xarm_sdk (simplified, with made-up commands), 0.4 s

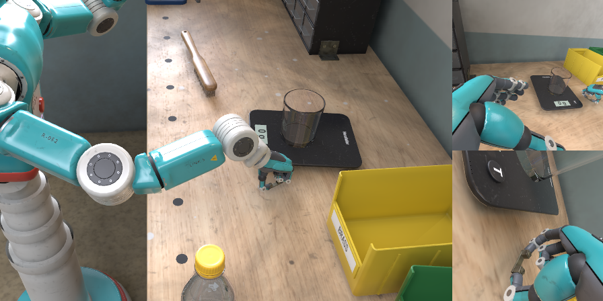R 519 -211 11, 12 -16 -98, 94 34 6, 14, tips 10 13 72, 12 44 73, 4 29 43, -7 27 38, -14 26 34. L 381 147 221, 2 -87 -50, -100 -2 -1, 63, tips 10 8 81, 14 -69 82, 3 -70 83, -8 -70 80, -19 -69 68. Camera 302 -754 612, 16 72 -67, 98 -17 5
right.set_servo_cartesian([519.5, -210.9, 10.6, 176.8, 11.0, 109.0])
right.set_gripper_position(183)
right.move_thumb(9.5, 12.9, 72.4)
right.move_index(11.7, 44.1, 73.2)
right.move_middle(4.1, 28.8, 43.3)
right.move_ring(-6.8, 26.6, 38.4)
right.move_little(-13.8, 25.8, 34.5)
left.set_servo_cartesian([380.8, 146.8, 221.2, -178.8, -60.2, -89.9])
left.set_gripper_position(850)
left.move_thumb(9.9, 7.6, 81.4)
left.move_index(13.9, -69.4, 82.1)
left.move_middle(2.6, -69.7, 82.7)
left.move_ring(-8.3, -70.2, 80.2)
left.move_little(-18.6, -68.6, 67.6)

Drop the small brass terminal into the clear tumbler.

right.set_servo_cartesian([524.4, -203.7, 75.6, 170.2, 8.6, 105.0])
right.set_gripper_position(0)
right.move_thumb(11.5, 19.0, 70.3)
right.move_index(12.2, 38.1, 70.8)
right.move_middle(4.1, 29.8, 41.7)
right.move_ring(-6.9, 27.2, 37.8)
right.move_little(-13.7, 26.8, 33.7)
left.set_servo_cartesian([380.4, 146.9, 221.3, -178.6, -60.2, -90.1])
